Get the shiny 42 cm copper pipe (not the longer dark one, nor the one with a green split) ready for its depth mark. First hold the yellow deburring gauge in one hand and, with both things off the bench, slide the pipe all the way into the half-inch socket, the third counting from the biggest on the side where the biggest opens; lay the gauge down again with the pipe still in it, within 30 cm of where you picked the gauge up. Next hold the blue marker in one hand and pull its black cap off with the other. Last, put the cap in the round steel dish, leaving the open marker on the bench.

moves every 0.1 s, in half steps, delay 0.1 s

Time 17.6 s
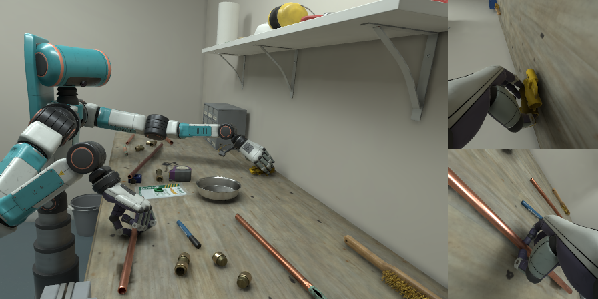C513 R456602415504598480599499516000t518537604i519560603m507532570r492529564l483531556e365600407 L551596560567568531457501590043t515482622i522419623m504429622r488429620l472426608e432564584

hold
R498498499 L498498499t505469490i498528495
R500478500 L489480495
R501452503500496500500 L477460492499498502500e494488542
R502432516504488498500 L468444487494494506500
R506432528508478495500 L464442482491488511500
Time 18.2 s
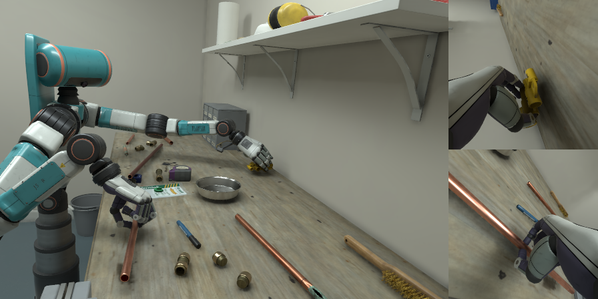C513 R457593416505598481598499520000t518537604i519560604m507532570r492529564l483531556e370597404 L547589559564570531455501589044t516483622i521419623m504429622r488429620l472427608e431562592

R509452537510470495500 L469460478487482516500
R509468541512468493500 L477476480484478518500
R507476545513466491500 L481484481483478520500
R503480550513466491500 L483484482483478520500
R500480552513466494500 L483486482483478520500
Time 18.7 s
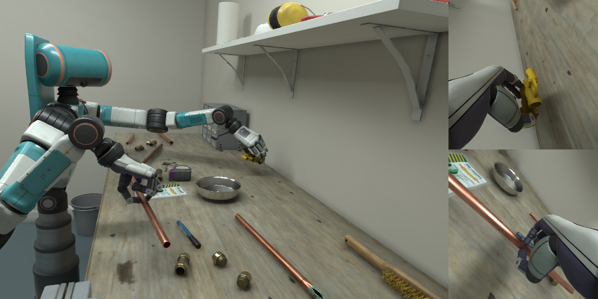C513 R459584429515599495587489548000t518537604i519560604m507532570r492529564l483531556e377596403 L540582553545584531438505578044t516483622i521419623m504429622r488429620l472427608e432557590

R497480556513466494500 L483488482484478518500
R498482558512466493500 L483486482484476518500
R497482560512466493500 L483486482483476520500e501472484
R496480562513468494500 L482488484483478520500e504464486
R495482563513468494500 L482486484484478518500e501468487
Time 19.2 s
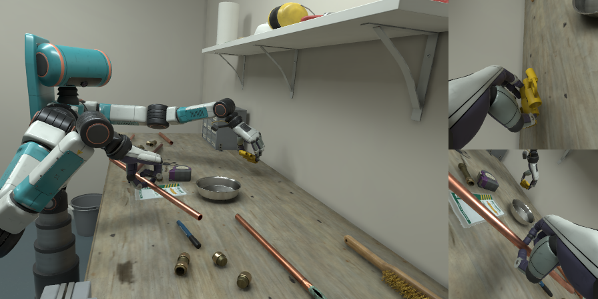C513 R459579446520597512566478572000t518537604i519560604m507532570r492529564l483531556e383596403 L534579548522595523422503562044t516483622i521419623m504429622r488429620l472427608e433550586

R493482562513466491500 L480486483484478518500t503469489i499527495m500501500e503470485
R493484562514466493500 L480488483484478518500e501474487
R494484565513466494500 L482490484483478520500e500476486
R493482567512466493500 L482488484483478520500e499472483
R491484566512466493500 L480488483484478518500e499478487
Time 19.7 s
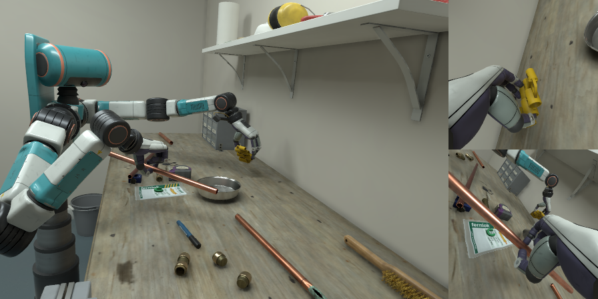C513 R457574465520594529538465586000t518537604i519560604m507532570r492529564l483531556e390594403 L528577543501599510410496543043t516482621i522419623m504429622r488429620l472427608e433543581

R490484567513466494500 L481488485484478518500e500478488
R489484569513468494500 L481488485483478520500e499478487
R488484571514468493500e532482499 L480488487483476520500e498480492
R485484571514466493500 L481488485484478518500e494484494
R483484570512466493500 L481486485484478518500
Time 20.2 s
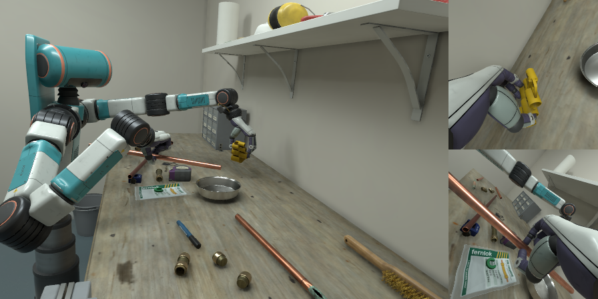C513 R454570485513588546507453588000t518537604i519560604m507532570r492529564l483531556e399589402 L523573538483598492404486524043t516482621i522419623m504429622r488429620l472427608e433537579

R484486568512466493500 L481492485483478520500
R485486567513466494500 L482490484484478518500
R484486566513468494500 L470490480485480516500
R484486561512470493500 L458490477487484513500
R488488547510476495500 L457496482493492507500
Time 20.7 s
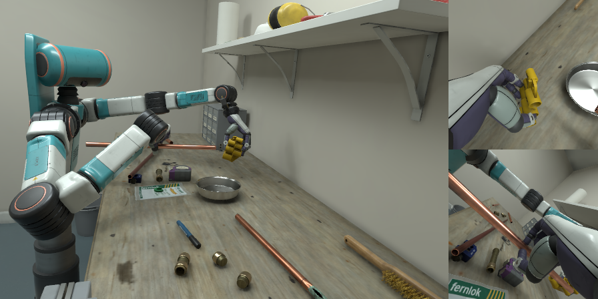C513 R449566503502582557477445580000t518537604i519560604m507532570r492529564l483531556e413581404 L515571532471592473404473509043t516482621i522419623m504429622r488429620l472427608e432537583

R492492531507484497500 L463498488498498503500
R496496514 L477498492
hold
hold
R496498500501500498500
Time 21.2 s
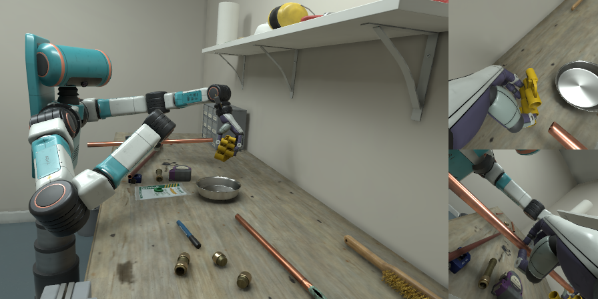C513 R448565507499581559471443577000t518537604i519560604m507532570r492529564l483531556e417582406 L510571530470591472405471508043t516482621i522419623m504429622r488429620l472427608e431537588

R497498501
L501500503
R502498501
L500498500
hold
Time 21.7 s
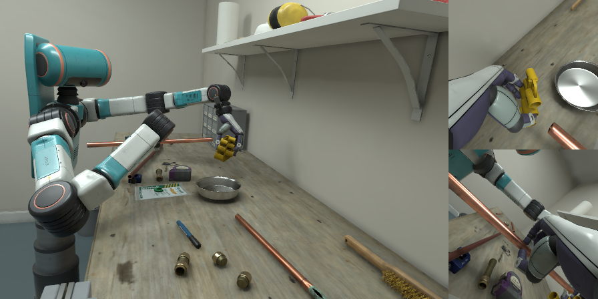C513 R448565508499580560470443577000t518537604i519560604m507532570r492529564l483531556e418582407 L510571530470591472405471508043t516482621i522419623m504429622r488429620l472427608e432538588

L500500500
L498500499
L498498499
hold
L494496498502494494500
L483494496503486488500t505469490i497528495m501501500e485486542
